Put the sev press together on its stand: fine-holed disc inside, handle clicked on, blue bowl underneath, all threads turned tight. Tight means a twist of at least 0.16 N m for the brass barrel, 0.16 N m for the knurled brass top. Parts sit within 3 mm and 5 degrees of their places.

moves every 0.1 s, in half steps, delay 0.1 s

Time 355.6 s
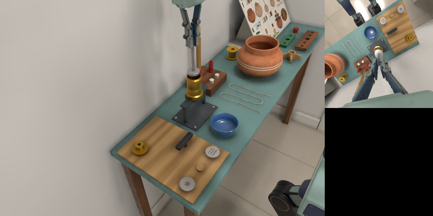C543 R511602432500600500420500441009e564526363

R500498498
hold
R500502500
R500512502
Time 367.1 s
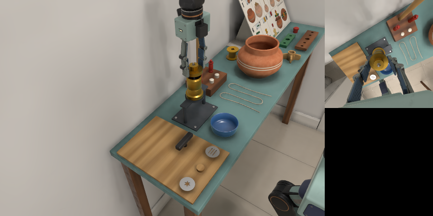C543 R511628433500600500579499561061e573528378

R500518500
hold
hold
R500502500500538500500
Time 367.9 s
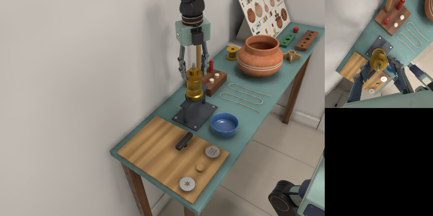C543 R511632433500600500598500518061e570529377

R500502500500608500500
R500502500500610500500
R500502500500610500500
R500502500500610500500
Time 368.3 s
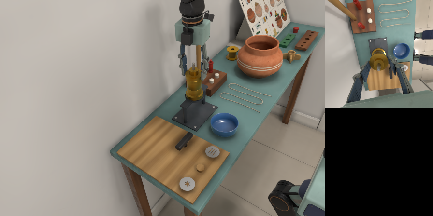C543 R511632433500600500581500441061e567529374

R500502500500610500500
R500502498500608500500
R500502498500606500500
R500502498500608500500
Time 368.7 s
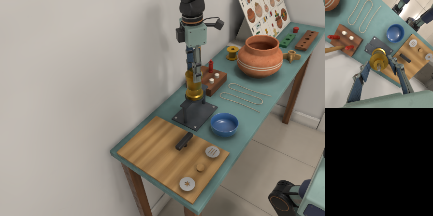C543 R511632433500600500512500401061e564529371

R500502498500608500500e478504481
R500502498500606500500
R500502498500610500500
R500502498500608500500
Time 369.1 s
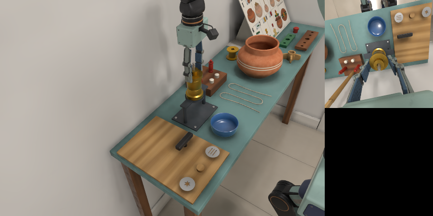C543 R511632433500600500436500423061e560529367

R500502498500608500500
R500502498500608500500
R500502498500608500500
R500500498500608500500
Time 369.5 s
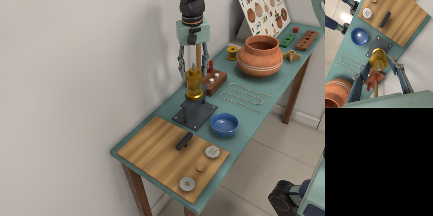C543 R511632433500600501400500494061e556530364

R500500498500608500500
R498500498500608500500
R498500498500608500500e472512481
R498500498500608500500
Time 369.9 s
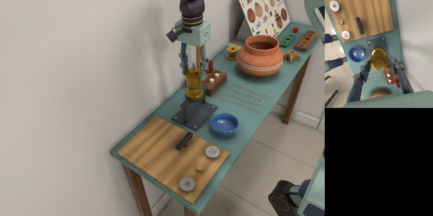C543 R511632433501600500428500569061e552532361

R498500498500608500500
R498500498500608500500
R498500498500608500500
R498500498500606500500
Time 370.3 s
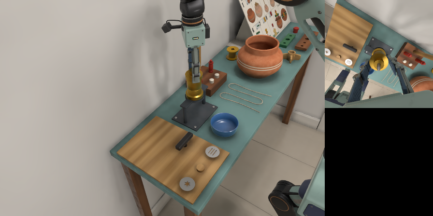C543 R511632433501600500502500600061e547535357

R498500498500604500500
R498500498500598500500
R498500498500586500500e473520482
R498500498500550500500
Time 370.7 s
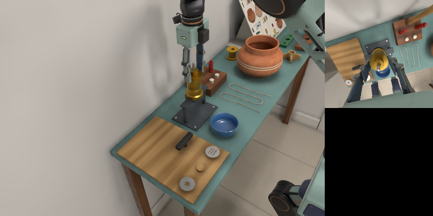C543 R511632433501600500572499570061e541538353

hold
R498500498500502500500
hold
R498502498500500500512
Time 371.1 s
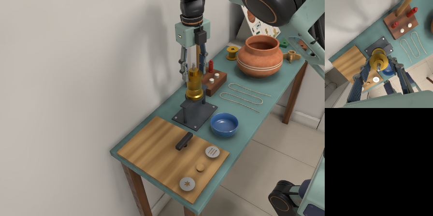C543 R511632433501600500586499551061e539540352

hold
hold
hold
R500500502500492500500
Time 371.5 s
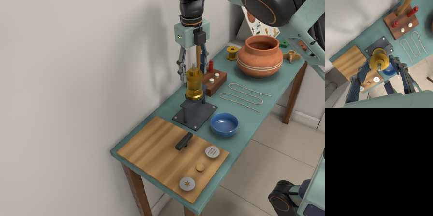C543 R511633432501600500586499551073e539540352

R500500502500460500500
R500500502500426500500
R502498500500406500500
R502498500500396500500
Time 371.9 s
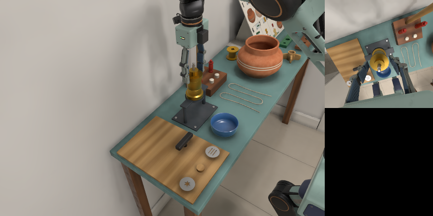C543 R511633433501600500560500580073e541538354

R500500500500394500500
R500500500500392500500
R500500500500390500500
R500500500500394500500
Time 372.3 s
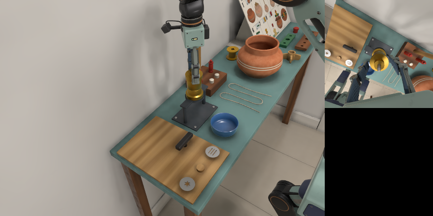C543 R511633433501600500483500599073e547534357

R500500500500394500500
R500500500500392500500
R502500500498394500500
R500500500498394500500
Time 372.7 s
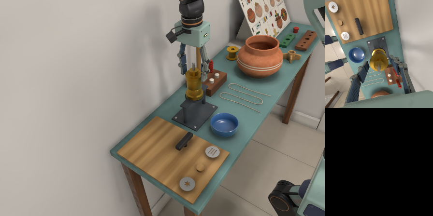C543 R511633432501600501417500556073e552532361

R500500500500392500500
R500500500500392500500
R500500500500392500500
R500500502500392500500e512496512
